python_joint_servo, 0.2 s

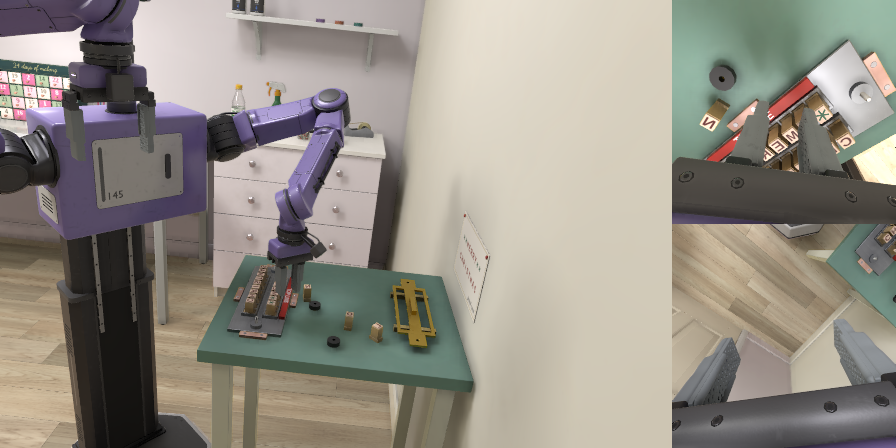R joints 158 38 59 100 98 125 -172, 392 -163 452, 0 0 -100, 0 100 0, 94. L joints 127 55 36 129 74 70 34, 384 223 75, 0 -1 -100, -17 -98 1, 31. Torso joints 831. Base. Camera 1153 -476 666, -63 68 -38, 71 70 10
right.servo_j([2.761, 0.669, 1.037, 1.737, 1.703, 2.183, -3.010])
right.gripper.move(0.094)
left.servo_j([2.221, 0.953, 0.627, 2.258, 1.287, 1.227, 0.601])
left.gripper.move(0.031)
torso.move(0.831)
base.move(0.000, 0.000, 0.000)

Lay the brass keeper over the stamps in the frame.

right.servo_j([2.762, 0.670, 1.035, 1.737, 1.702, 2.183, -3.012])
left.servo_j([2.259, 1.094, 0.567, 2.115, 1.282, 1.305, 0.894])
